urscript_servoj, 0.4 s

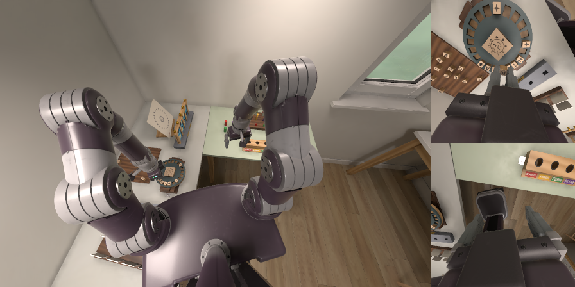R joints 4 8 31 115 0 25 -4, 357 -208 1009, 0 0 -100, 0 -100 0, 94. L joints 3 22 29 128 1 0 -80, 306 204 931, 0 0 -100, -97 -24 0, 16. Torso joints 783. Base. Camera 8 -16 1643, 50 -12 -86, -23 -97 0
servoj([0.0642, 0.1472, 0.5478, 2.0105, -0.0019, 0.4376, -0.0625]) # right
rq_move(0) # right
servoj([0.0607, 0.3920, 0.5015, 2.2356, 0.0136, 0.0071, -1.4045]) # left
rq_move(212) # left
set_torso([0.783])
set_base([0.000, 0.000, 0.0000])

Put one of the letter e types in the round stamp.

servoj([0.0641, 0.1503, 0.5505, 2.0096, 0.0000, 0.4323, -0.0642]) # right
servoj([-0.1431, 0.4112, 0.5750, 2.2917, -0.0041, -0.1393, -1.2516]) # left
rq_move(255) # left
set_torso([0.785])
set_base([0.000, 0.000, -0.0006])
